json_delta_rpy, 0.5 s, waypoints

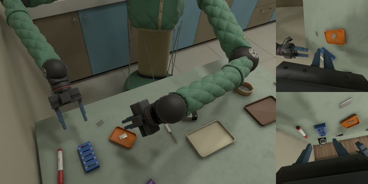R 938 -207 106, 63 46 -62, -59 80 -1, 68. L 927 -9 124, -10 -69 -72, 66 49 -56, 12. Camera 1310 98 737, -66 -11 -74, -16 99 -1

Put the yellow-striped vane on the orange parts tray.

{"right": {"position": {"x": -1.0, "y": 0.7, "z": 1.4}, "rotation": {"roll": 0.7, "pitch": -0.1, "yaw": -0.1}}, "left": {"position": {"x": -0.4, "y": 1.2, "z": 0.5}, "rotation": {"roll": 0.0, "pitch": -0.1, "yaw": 0.1}}}
